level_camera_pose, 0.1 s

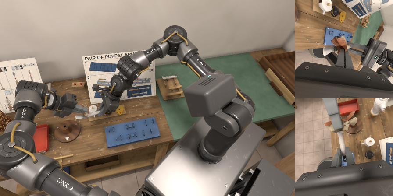R -186 818 526, -52 83 -19, -33 2 95, 14. L -251 779 507, 66 72 22, 68 -69 25, 2. Base. Camera 1047, 4 80 60, 100 -5 0
R453704382448583481467502595014 L437695377566572522568431525002 B500500500

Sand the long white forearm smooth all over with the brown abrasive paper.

R454704382448583481467502595000 L440697377566572522568431525000
